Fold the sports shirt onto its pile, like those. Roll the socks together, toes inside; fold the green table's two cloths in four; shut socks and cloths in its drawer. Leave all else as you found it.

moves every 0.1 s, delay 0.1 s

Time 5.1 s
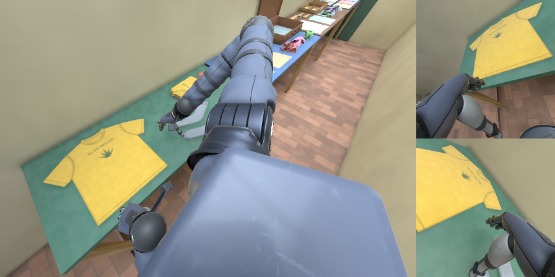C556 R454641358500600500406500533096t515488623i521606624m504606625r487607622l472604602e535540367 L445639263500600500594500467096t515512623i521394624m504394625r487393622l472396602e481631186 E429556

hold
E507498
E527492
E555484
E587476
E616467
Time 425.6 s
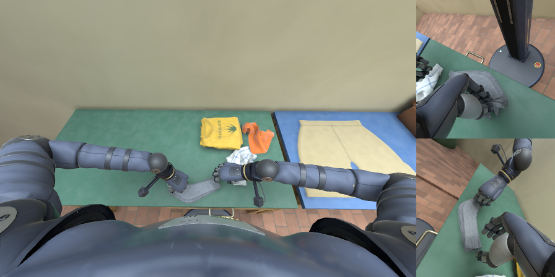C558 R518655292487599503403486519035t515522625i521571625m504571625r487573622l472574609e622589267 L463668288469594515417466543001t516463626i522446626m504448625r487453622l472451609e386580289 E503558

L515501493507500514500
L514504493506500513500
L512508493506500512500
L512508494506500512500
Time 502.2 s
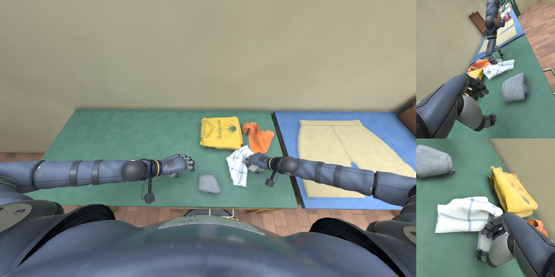C558 R560677314501600499428501570032t515523624i521570626m504570625r488571621l472573609e629580261 L476649300523597511412525461045t515483624i521423625m504423626r487423622l472421609e373575270 E503558

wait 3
Rt500502500m500499500r500499500l500498500
Rt500505499i500499500r500495500l500495500
Rt501513497i500495499m500497499
Rt502519495i500491499m500495499l500496500
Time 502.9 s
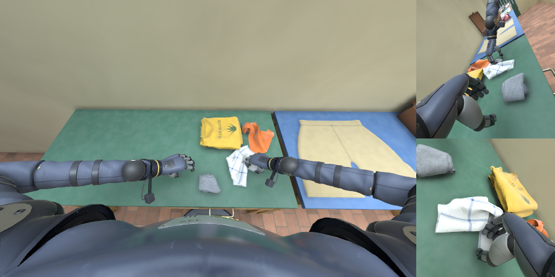C558 R560677314501600499428502570029t515526624i521570625m504569625r488568621l472570609e629580261 L476649300523597511412525461045t515483624i521423625m504423626r487423622l472421609e373575269 E503558

Rt501514496r500498500
Rt499492502i500503501m500501501r500501500l500501500
Rt498488504i500503501m500501501r500501500l500501500
Ri500504502
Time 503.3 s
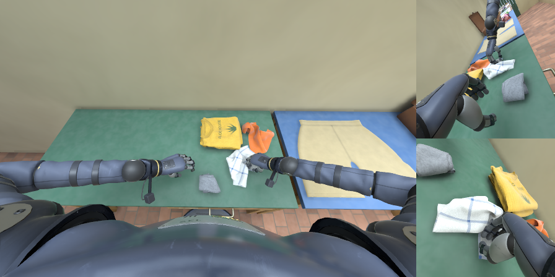C558 R560677314501600499428502570015t516535622i521564624m504566625r488566621l472568609e629580261 L476649300523597511412525461045t515483624i521423625m504423626r487423622l472421609e372575269 E503558

Rt500497501r500499500l500499500
R500501500t501505499i500499500m500499500r500495500l500495500
Rt501514496i500494498m500496499r500494500l500494500
Rt500499500i500499500m500499500r500498500l501498500
Rt500500501i500499500r500498500l501498500
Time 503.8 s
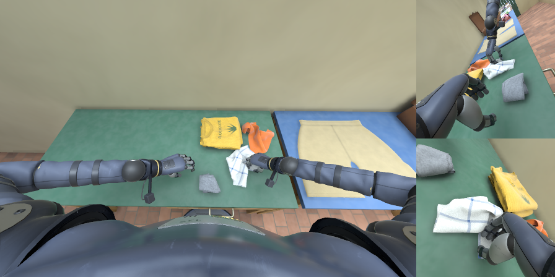C558 R560677314501600499428501570016t516533623i521564625m504565625r488563621l472565609e629580261 L476649300523597511412525461045t515483624i521423625m504423626r487423622l472421609e373575269 E503558

Rt499492502i500503501m500501501r500501500l500501500
Rt500502500i501500500m500499500r500497500l500497500
Rt502515495i500493498m500495499
Rt503526490i500487496m500493498
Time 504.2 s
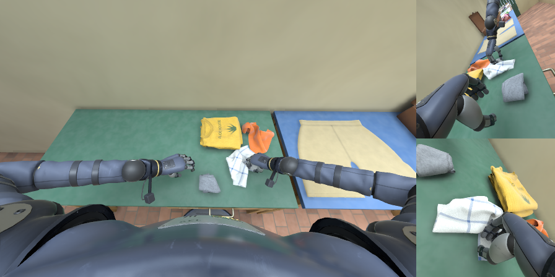C558 R560677314501600499428502570016t515532624i521562625m504564625r488561622l472563609e629580261 L476649300523597511412525461045t515483624i521423625m504423626r487423622l472421609e372575270 E503558

Rt503528487i499485495m500492497r500498500l500498500
Rt502518492m500494498r500498500l500498500
Rt499486506i500505502m500504502r500501500l500500501
Rt499483507i500504502m500504503r499500500l500499500
